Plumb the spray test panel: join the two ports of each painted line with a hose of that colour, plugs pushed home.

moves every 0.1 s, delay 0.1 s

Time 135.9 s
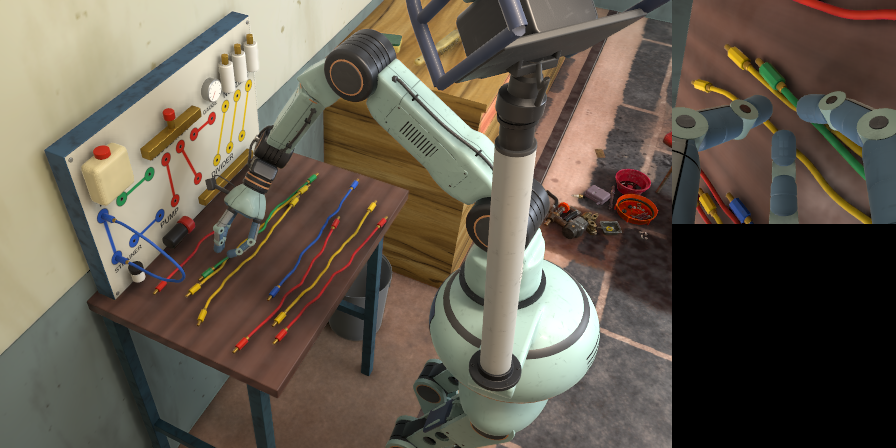C544 R439768501455571445545571555020t500482646i516509647m484509647e512655508

R487504483500501500500
R487505485
R489508489
R491510495
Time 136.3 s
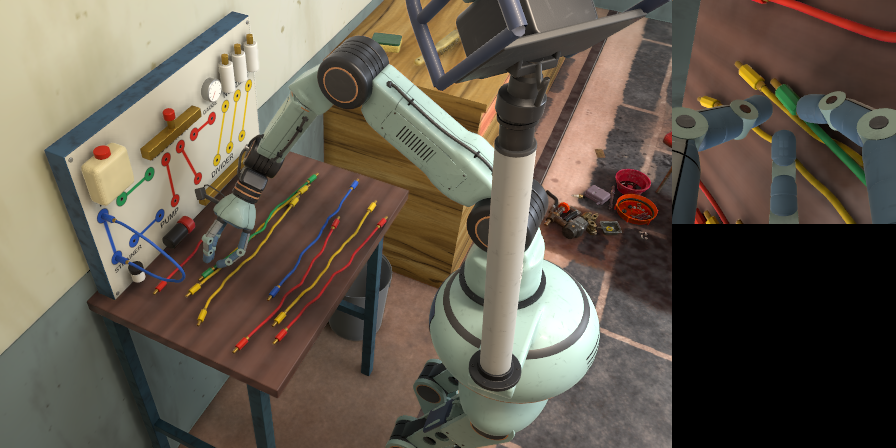C544 R434770494455571445545571555020t500482646i516509647m484509647e508657504

R491508501
R491504506
R492502508
R493503509
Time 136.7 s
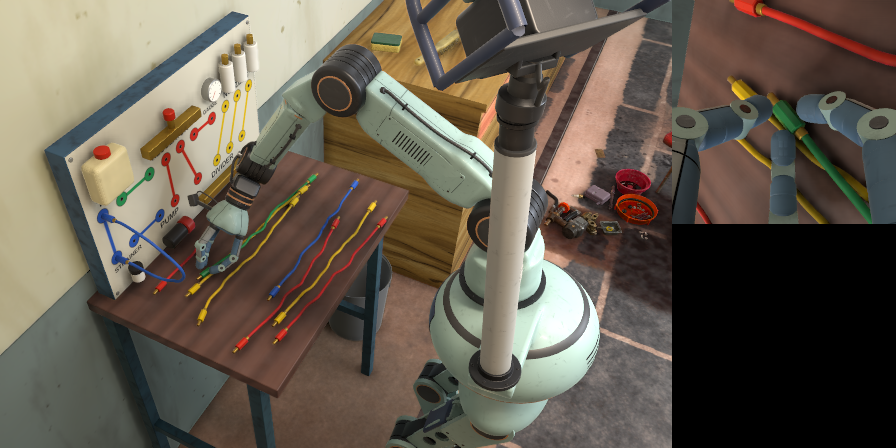C544 R430772495455571445545571554020t500482646i516509647m484508647e507661505

R497505508m501501500
R500506508
R502505505m502504500
R503504503
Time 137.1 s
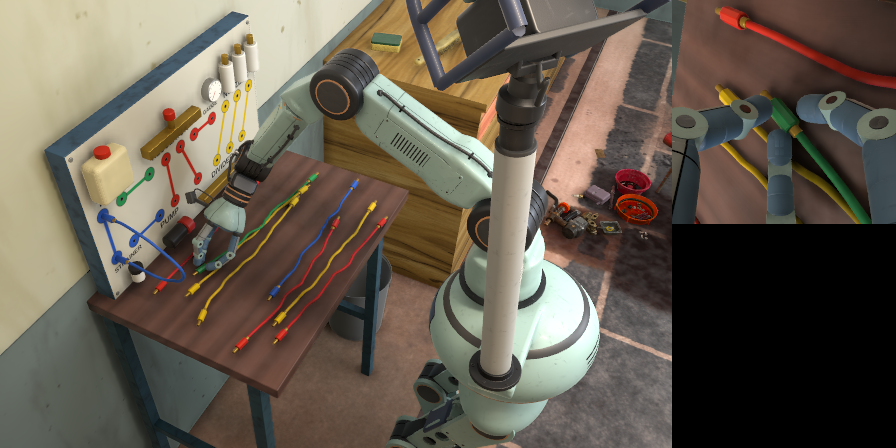C544 R429774498455571445545571554019t500482646i515508646m484506646e506663507

Rm501505500
Ri500502501m501506501
hold
Ri500503501m500507501
Rm500508501
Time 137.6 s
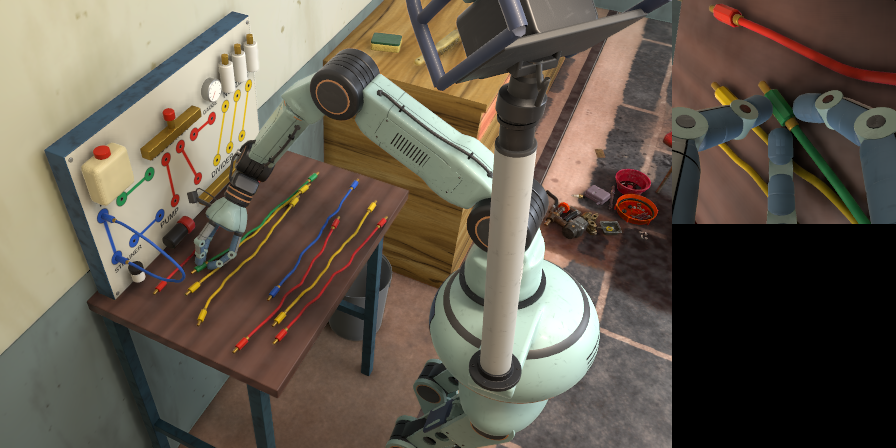C544 R429774499455571445545571554018t500482646i515507646m485506646e506663507

Ri500504501
R501501500m500509502
R502501501m500509502
R503502502i500504501m499509502
R503503502
Rm499509501
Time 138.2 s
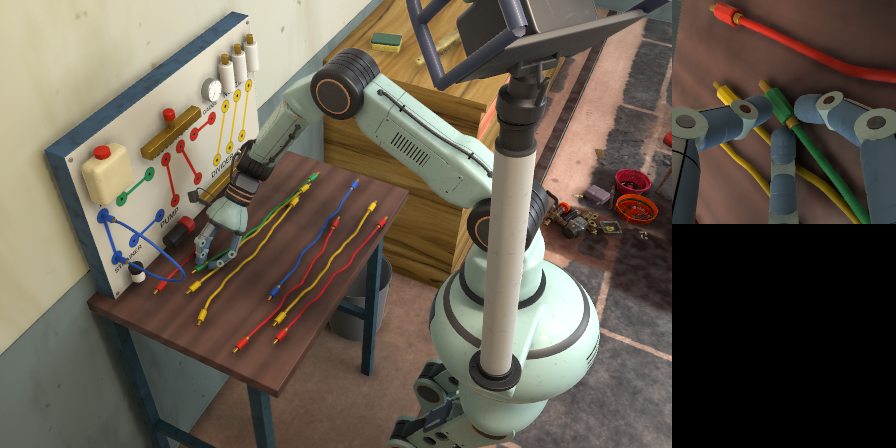C544 R430774499455571445545571554018t500482646i515508646m486508646e507663507

R501504501i501504501
Rm498510502
Ri501505501
hold
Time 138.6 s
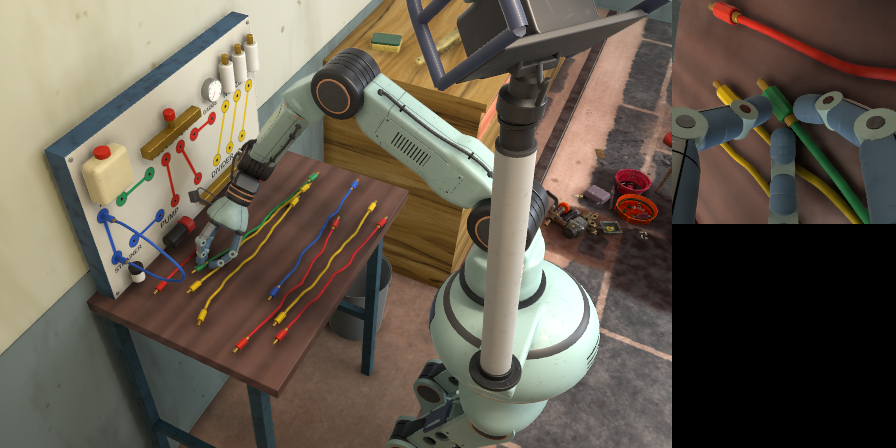C544 R430774499455570445545571554018t500482646i515508646m486507646e506663507

Rt500502500i493497500m507497500
Ri490495497m510495497
hold
hold
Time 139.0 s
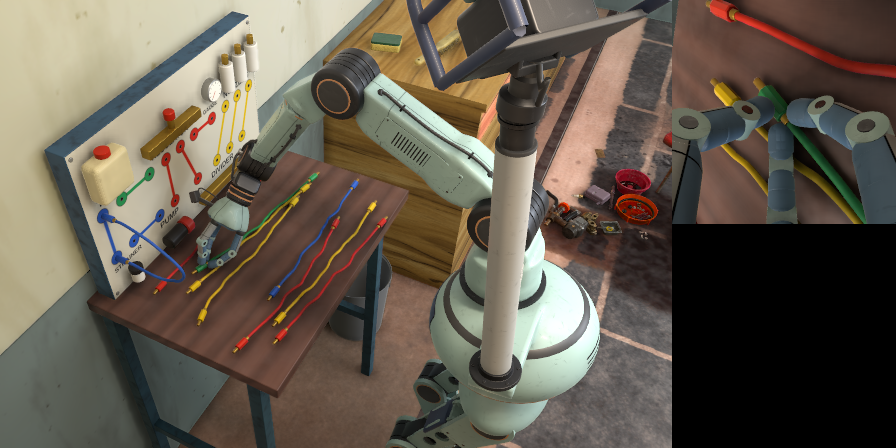C544 R430775500455571445545571554008t500484646i509504645m490502645e507663508

Ri495499498
hold
hold
hold
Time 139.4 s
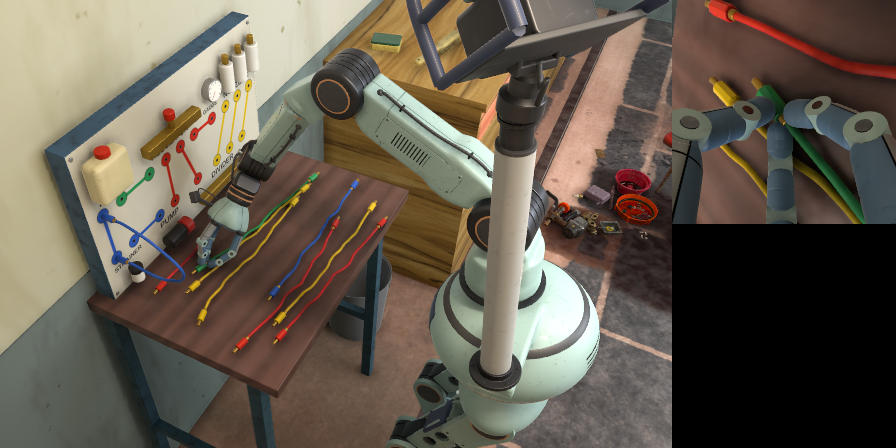C544 R430775500455571445545571554008t500484646i509504645m490502645e506663508

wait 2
R500498500
R500495500
R499489500
R499482499499501500500
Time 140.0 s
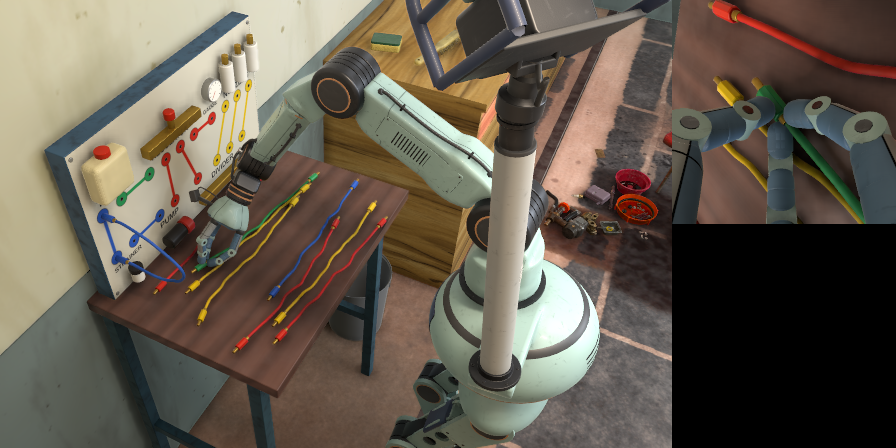C544 R430773500455571445545571554008t500484646i509504645m490503645e507662507

R498475496494507499500
R497471492488514498500
R495469490484518497500
R494471489482520497500
